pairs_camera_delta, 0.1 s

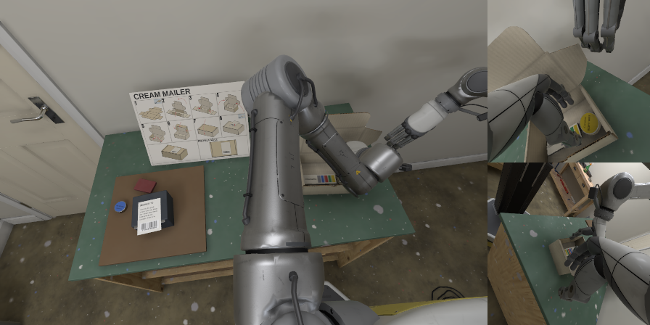R 524 -76 791, -5 32 95, -84 51 -21, 45, tips 14 20 134, 25 81 136, 7 81 135, -11 82 131. L 369 10 819, 7 52 85, 1 86 -52, 60, tips 11 -3 134, 25 -79 136, 6 -81 135, -11 -73 132. Base. Camera 823, -6 -54 -84

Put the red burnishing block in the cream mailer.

R: position x=+0 y=+0 z=+0 grip=+1 thumb thumb_x=+0 thumb_y=+0 thumb_z=+0 index index_x=+0 index_y=+0 index_z=+0 middle middle_x=+0 middle_y=+0 middle_z=+0 ring ring_x=+0 ring_y=+1 ring_z=+0 | L: position x=-40 y=-7 z=-40 rotation rx=-0.5 ry=+0.5 rz=+0.9 grip=+20 thumb thumb_x=-1 thumb_y=+6 thumb_z=+0 index index_x=+0 index_y=-18 index_z=-1 middle middle_x=+0 middle_y=-15 middle_z=+0 ring ring_x=+0 ring_y=-13 ring_z=+0 | base forward=+0 left=+0 turn_left=+0.0
